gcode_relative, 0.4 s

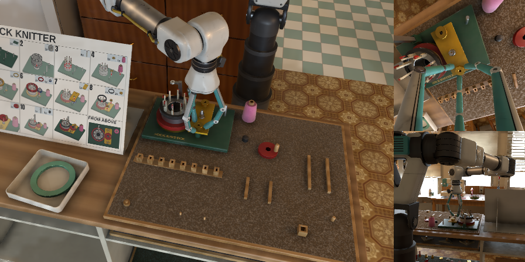R 494 -126 873, -2 -3 -100, 79 61 -3, 30, tips 0 -22 199, 19 10 199, -18 11 199. Base. Camera 1184 8 1583, -68 -13 -72, -23 97 4

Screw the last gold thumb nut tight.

G91 G1 X0.6 Y1.3 Z-0.3 A0.1 B-0.5 C-7.1 S18.1
M100 (thumb) 0.0 5.8 0.0
M100 (index) -5.7 -3.0 0.1
M100 (middle) 5.3 -3.9 0.1
